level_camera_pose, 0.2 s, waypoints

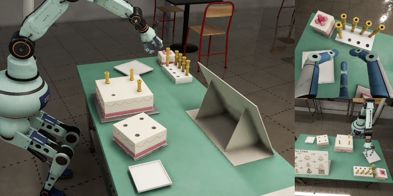R 57 590 1639, 45 82 34, 19 29 -94, 35, tips 0 -25 146, 22 12 147, -22 13 146. Base. Camera 779, 1 50 87, 100 -1 0
R514648660545582534519529406035t500500500i500500500m500500500 B500500500

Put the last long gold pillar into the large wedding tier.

R522649669548580537522530407035i500500499m500499500
